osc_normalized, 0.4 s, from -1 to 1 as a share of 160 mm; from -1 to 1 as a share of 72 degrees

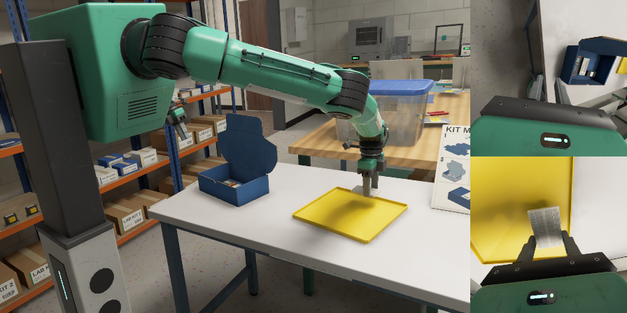R 668 -455 62, 1 -1 -100, 100 0 1, 54. L 544 321 197, 13 -36 -92, -14 -93 34, 26. Base. Camera -438 -880 590, 70 65 -31, 66 -75 -9

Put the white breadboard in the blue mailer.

[-0.491, 0.246, 0.374, 0.000, -0.003, -0.134, 0.20, -0.003, -0.002, 0.002, 0.000, 0.000, 0.000, 0.54, 0.000, 0.000, 0.000]
